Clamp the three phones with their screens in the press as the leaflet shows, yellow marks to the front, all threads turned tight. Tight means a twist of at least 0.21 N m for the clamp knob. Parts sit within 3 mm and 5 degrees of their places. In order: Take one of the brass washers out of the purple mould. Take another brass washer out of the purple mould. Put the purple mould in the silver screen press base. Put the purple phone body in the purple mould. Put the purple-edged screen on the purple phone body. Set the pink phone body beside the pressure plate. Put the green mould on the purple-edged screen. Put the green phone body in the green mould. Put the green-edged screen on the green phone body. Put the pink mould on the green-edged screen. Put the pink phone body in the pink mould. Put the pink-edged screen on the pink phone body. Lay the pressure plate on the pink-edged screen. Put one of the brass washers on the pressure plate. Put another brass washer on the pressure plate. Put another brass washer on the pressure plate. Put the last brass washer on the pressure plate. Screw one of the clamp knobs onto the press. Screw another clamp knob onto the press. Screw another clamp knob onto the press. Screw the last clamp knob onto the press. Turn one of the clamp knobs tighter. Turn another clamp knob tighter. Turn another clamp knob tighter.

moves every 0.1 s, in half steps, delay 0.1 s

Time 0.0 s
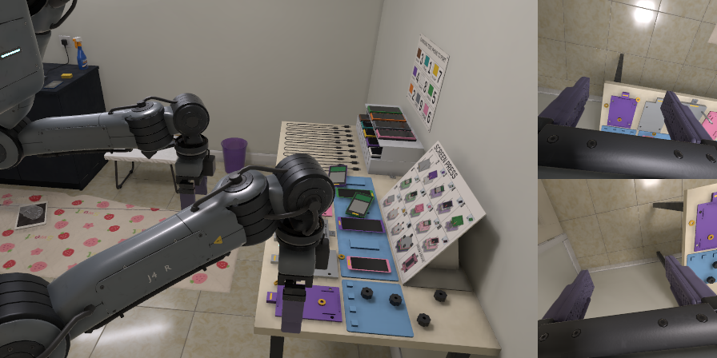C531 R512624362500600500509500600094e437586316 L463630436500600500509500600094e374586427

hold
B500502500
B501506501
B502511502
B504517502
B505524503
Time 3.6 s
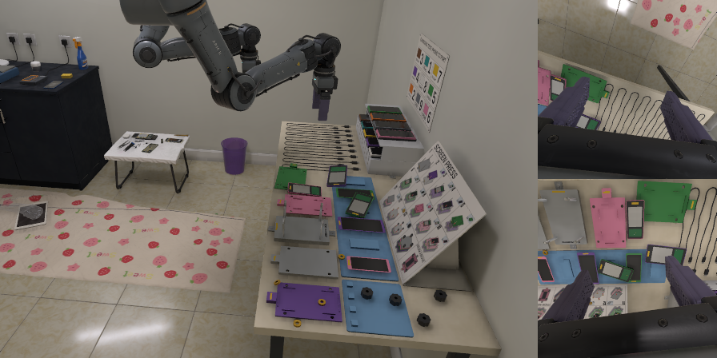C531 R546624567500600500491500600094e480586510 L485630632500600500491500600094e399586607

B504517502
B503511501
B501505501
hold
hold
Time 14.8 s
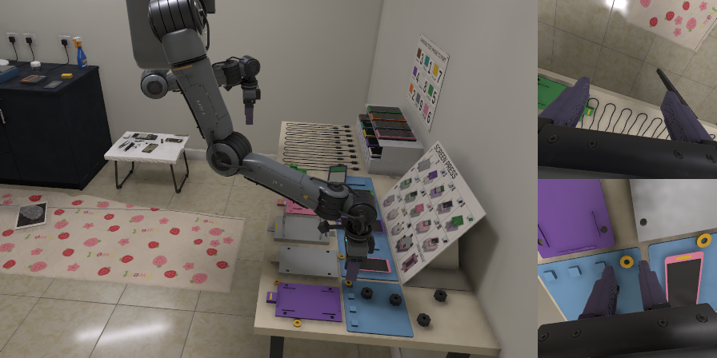C531 R562695451500600500509500600031e478619480 L485660637500600500491500600094e399617612

R496478498500500500513
R485458496
R453456489
R422466484
R403478481
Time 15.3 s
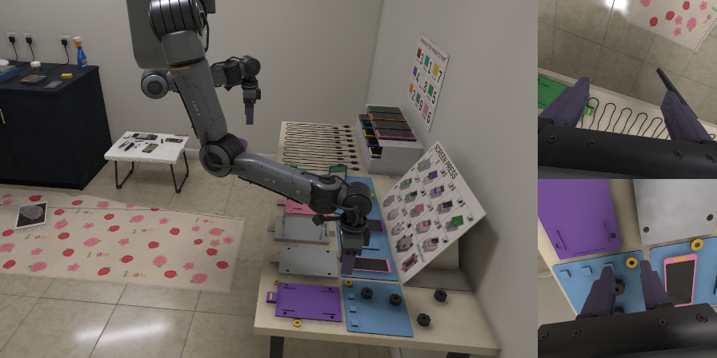C531 R552686449501600500509500600044e469623484 L485660637500600500491500600094e399617612

R399488479
R400494478
R399498479
R399500479
R400502478500498503500
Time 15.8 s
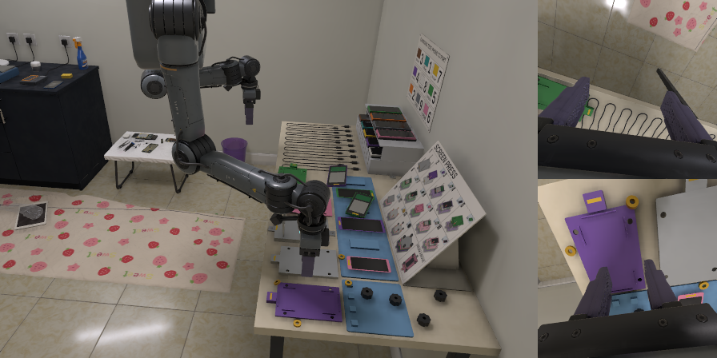C531 R525684444501600500509500600044e450626494 L485660637500600500491500600094e399617612

R402502479
R407500480
R425500485500500500500
R446500490
R473500493
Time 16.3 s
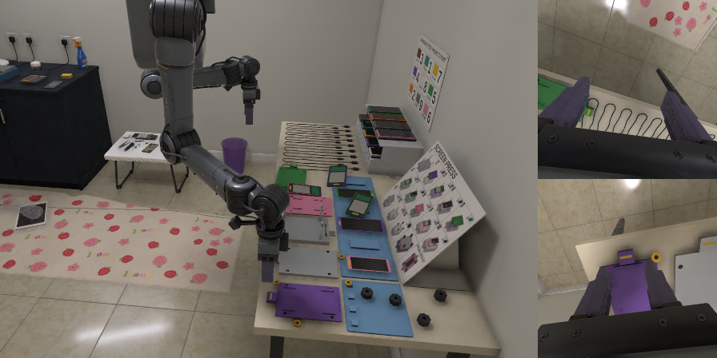C531 R503684439501600500508500600044e442625505 L485660637500600500491500600094e399617612

hold
R500500500
hold
R502500503500504500490
R513500518500520500500
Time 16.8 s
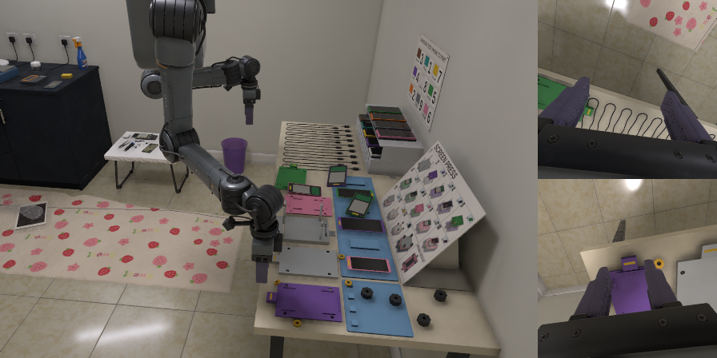C531 R502684439500600500509500600044e441625505 L485660637500600500491500600094e399617612

R525502539500540500500
R538510559500560500500
R542518566500570500500
R528530546500550500500
R512538521500522500500
